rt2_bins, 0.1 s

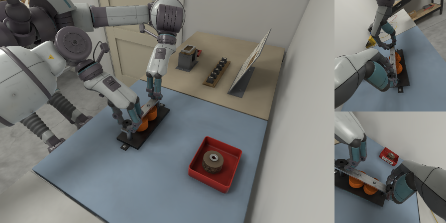R 702 -90 944, 0 1 -100, 100 -4 0, 20, tips 17 37 152, 35 76 154, 9 79 154. L 705 92 944, 0 1 -100, -31 95 1, 20, tips 29 -38 153, 34 -81 155, 8 -76 153. Base. Camera 1019 -400 1373, -36 65 -67, 87 49 0

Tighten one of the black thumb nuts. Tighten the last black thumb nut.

0 128 128 128 128 128 91 246 128 127 128 128 128 128 128 128 128 128 128 128 127 128 91 244 127 127 128 128 129 128 128 128 128 128 128 128
